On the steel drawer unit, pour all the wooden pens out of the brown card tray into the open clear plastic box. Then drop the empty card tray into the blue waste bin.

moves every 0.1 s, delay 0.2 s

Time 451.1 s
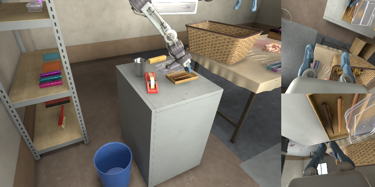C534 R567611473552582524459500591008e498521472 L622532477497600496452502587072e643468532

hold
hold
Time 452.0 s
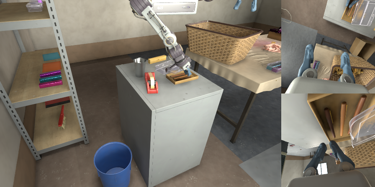C534 R567615473553582524459500591008e499525473 L622532477497600496452502587072e643468532

R500515500
R500510500
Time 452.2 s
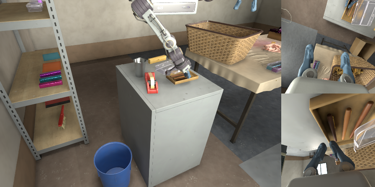C534 R567619472553582524458500591008e500528474 L622532477497600496452502587072e643468532

R500507500
hold
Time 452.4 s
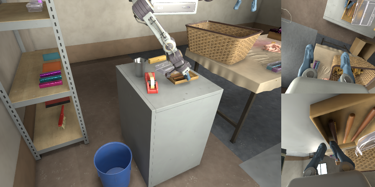C534 R567622472553582524458500591008e501530474 L622532477497600496452502587072e643468532

hold
hold
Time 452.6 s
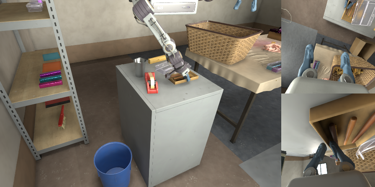C534 R567624472553582524458500591008e502532475 L622532477497600496452502587072e643468532

R500501501500500500492
hold
hold
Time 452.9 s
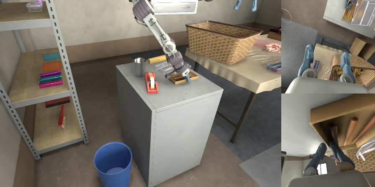C534 R568624472553582524458500591008e502532475 L622532477497600496452502587072e643468532

R500500500
hold
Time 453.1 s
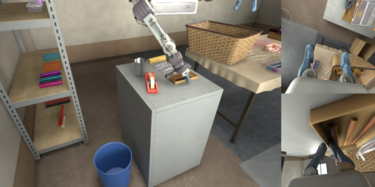C534 R567624472553582524458500591003e502532475 L622532477497600496452502587072e643468532

hold
hold
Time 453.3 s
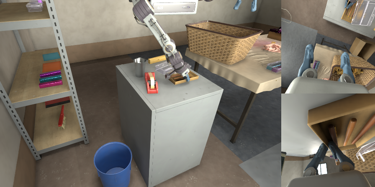C534 R567624472553582524458500591002e502532475 L622532477497600496452502587072e643468532

hold
hold
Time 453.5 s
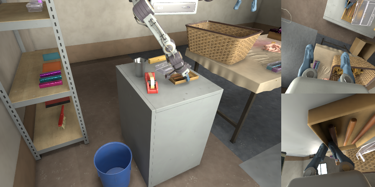C534 R567624472553582524458500591002e502532475 L622532477497600496452502587072e643468532

hold
R502500496
R504499491
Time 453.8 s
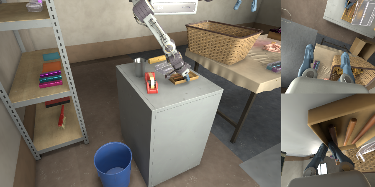C534 R567624472553582524458500591001e502532475 L622532477497600496452502587072e643468532

R508499482
R512498473
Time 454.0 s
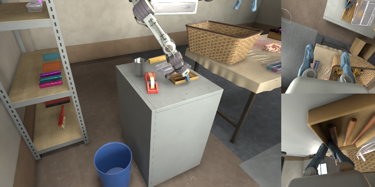C534 R568624472553582524458500591001e502532475 L622532477497600496452502587072e643468532

R517498462
R520494456
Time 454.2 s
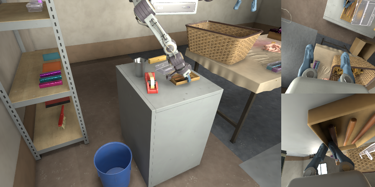C534 R569624469553582524458500591001e503532475 L622532477497600496452502587072e643468532

R516483465
R510470479
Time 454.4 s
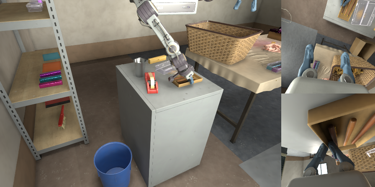C534 R572624462552581525458500591001e507534476 L622532477498600496452502587072e643468532

R504455494498499499500
R500445504495497498500
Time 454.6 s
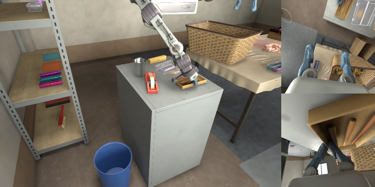C534 R575621456553582524458500591001e512536478 L622532477498600496452502587072e643468532

R497446515492494496500
R493454526489493494500
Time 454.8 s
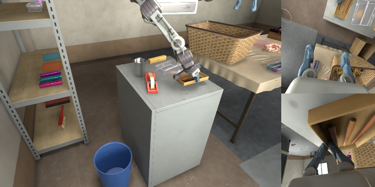C534 R575613456553582523458502591001e511531476 L622532477497600496452502588072e643468532

R488466537486492492500
R484475545483492490500
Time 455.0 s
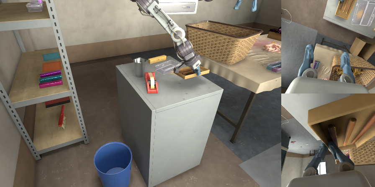C534 R575604458554582521455507589001e506522474 L622532477497600496452502587072e643468532

R482482549482492488500
R481487550482492487500
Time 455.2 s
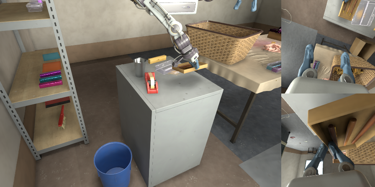C534 R573599464557581516452517586001e500515472 L622532477497600496452502587072e643468532

R481490548482493487500
R482493546482493487500
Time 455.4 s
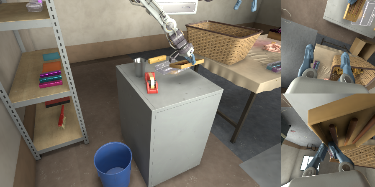C534 R570596472562578510450530581001e494510472 L622532477497600496452502587072e643468532

R482494543482494487500
R483496540482494487500
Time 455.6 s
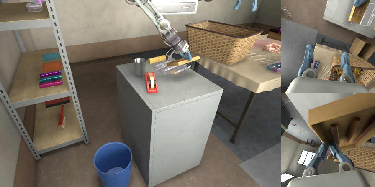C534 R567595480567574504449542575001e489509472 L622532477497600496452502587072e643468532

R485497534484495488500
R488498527486496489500
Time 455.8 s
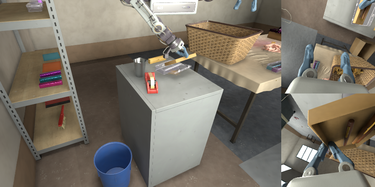C534 R564594487572569499450553568001e484511473 L622532477497600496452502587072e643468532

R491499518490497492500
R494500511493498494500
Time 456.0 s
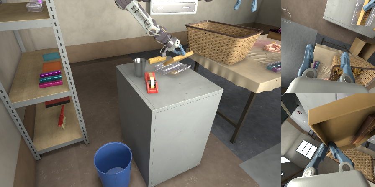C534 R561593493577563495452563561001e480516473 L622532477497600496452502587072e643468532

hold
hold
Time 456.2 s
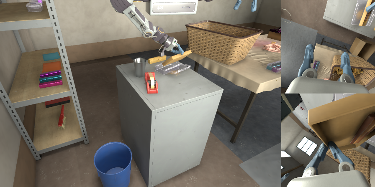C534 R560593496580559493454568557001e476520474 L622532477497600496452502587072e643468532

hold
hold
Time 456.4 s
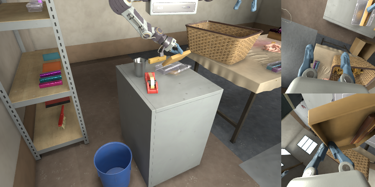C534 R559593496581558492455570555001e475523475 L622532477497600496452502587072e643468532

hold
R499498502497500498500
R497497504494500495500
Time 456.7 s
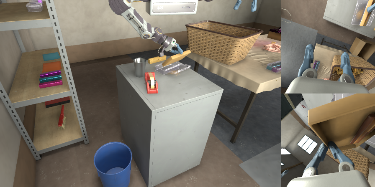C534 R559593496581558492455571555001e475523475 L622532477497600496452502587072e643468532

R495496508490500491500
R492497510486500488500
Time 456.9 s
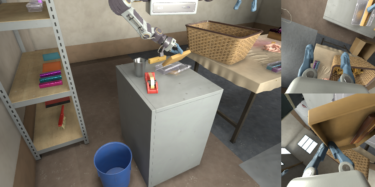C534 R559593497582557492456572554001e474523475 L622532477497600496452502587072e643468532

R490498512483500486500
R489499514481500485500
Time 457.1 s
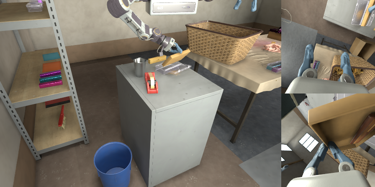C534 R558592498585552489460577549001e472527476 L622532477497600496452502587072e643468532

R488500515480500484500
R487501515479501484500
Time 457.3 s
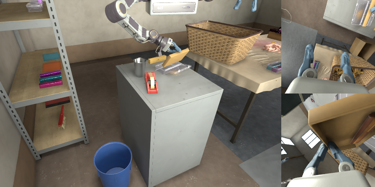C534 R557592500589543484466584542001e469533479 L622532477497600496452502587072e643468532

R487501516479501484500
R486500516480500484500
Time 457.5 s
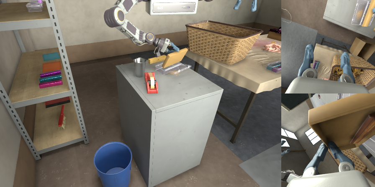C534 R555592502592533480474591532001e466540483 L622532477497600496452502587072e643468532

R487500516481500484500
R488500515482500485500
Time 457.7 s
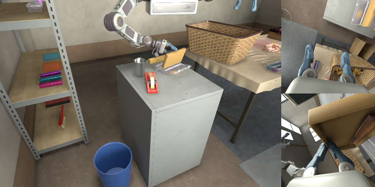C534 R553592505595522476483596520001e464547487 L622532477497600496452502587072e643468532

R489500515484500486500e494522524
R490500513485500488500e491519525
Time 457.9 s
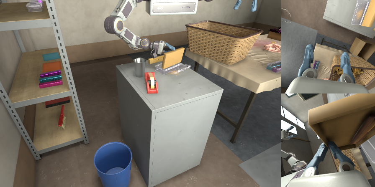C534 R550592507596511475491599510001e463552491 L622532477497600496452502587072e643468532

R491500512487500489500e490516525
R491500511488500490500e491514524
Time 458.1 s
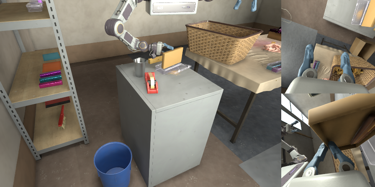C534 R549592510597501474499600500001e463556495 L622532477497600496452502587072e643468532

R492501510488500490500e493513523
R492501509489500491500e494512522
